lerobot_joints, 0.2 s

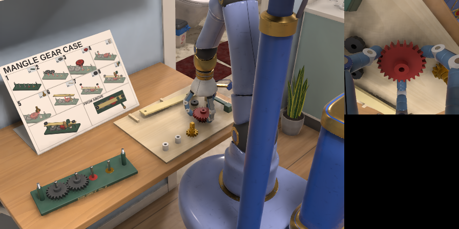R joints 27 24 0 120 0 35 -129, 406 -175 38, 0 0 -100, -22 97 0, 68, tips 0 -42 146, 37 21 146, -36 21 146. Torso joints 530. Base. Camera -393 658 843, 62 -53 -58, -66 -75 -1
{"j1.pos": 27.2, "j2.pos": 24.1, "j3.pos": 0.4, "j4.pos": 120.5, "j5.pos": -0.3, "j6.pos": 35.4, "j7.pos": -129.5, "grip.pos": 48, "thumb_x.pos": 0.0, "thumb_y.pos": -42.0, "thumb_z.pos": 145.9, "index_x.pos": 36.6, "index_y.pos": 20.7, "index_z.pos": 145.9, "middle_x.pos": -35.9, "middle_y.pos": 20.9, "middle_z.pos": 145.7, "t1.pos": 529.6, "forward.pos": 0.0, "left.pos": 0.0, "turn_left.pos": 0.0}

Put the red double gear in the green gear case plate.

{"j1.pos": 27.4, "j2.pos": 22.9, "j3.pos": 0.6, "j4.pos": 120.3, "j5.pos": -0.2, "j6.pos": 36.9, "j7.pos": -129.6, "grip.pos": 37, "thumb_x.pos": 0.0, "thumb_y.pos": -29.0, "thumb_z.pos": 143.2, "index_x.pos": 17.6, "index_y.pos": 10.2, "index_z.pos": 140.3, "middle_x.pos": -17.7, "middle_y.pos": 9.7, "middle_z.pos": 140.8, "t1.pos": 529.6, "forward.pos": 0.1, "left.pos": 0.1, "turn_left.pos": 0.0}
